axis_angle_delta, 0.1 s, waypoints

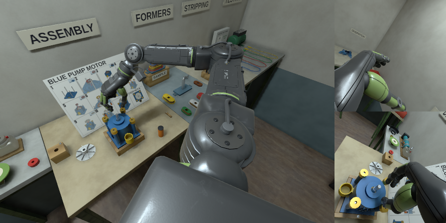R 427 -380 1017, 4 5 -100, 64 77 6, 31, tips 15 24 124, 23 70 125, 6 69 125, -10 40 66, -22 39 60. L 433 335 1412, 95 -26 -16, -30 -91 -29, 96, tips 15 12 123, 21 -106 124, 4 -106 125, -13 -107 122, -28 -104 102. Base. Head -65 45. Camera 55 -74 1427, 30 -64 -71, -91 -43 0

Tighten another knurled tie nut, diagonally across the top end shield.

right position: -1.2 3.1 -0.5; rotation: 0.02 -0.03 -1.00 14.5; gripper: 3.1; thumb: 0.0 0.0 0.0; index: -0.1 0.1 0.0; middle: 0.0 0.0 0.0; ring: 0.0 0.0 0.1; little: 0.1 0.0 -0.1
left position: 0.0 0.0 0.0
base: 0.0 0.0 0.0
head: 0.5 0.0
